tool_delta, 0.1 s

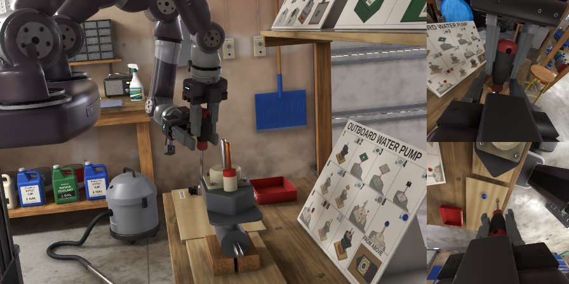R -41 242 1168, -12 98 18, -84 0 -55, 33. L -45 274 1176, 53 27 -80, -84 0 -55, 55. Base. Camera 533, -2 23 97, 100 7 0

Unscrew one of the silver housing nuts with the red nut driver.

R501500499500500500490 L499500485500500500500 B500500500
